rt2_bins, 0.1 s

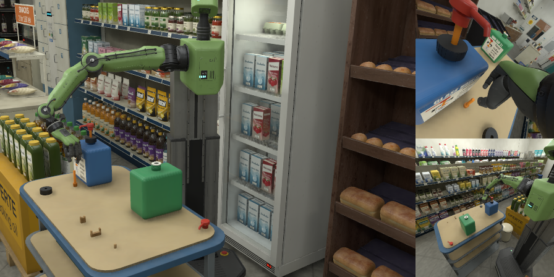R 263 -610 131, 1 6 -100, 71 70 5, 14, tips 15 26 124, 15 67 125, 6 44 75, -10 40 66. Base. Camera 2187 -602 801, -92 27 -29, 28 96 2

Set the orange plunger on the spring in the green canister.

0 126 129 122 124 128 129 218 128 128 128 128 128 128 128 128 128 128 128 128 128 128 128
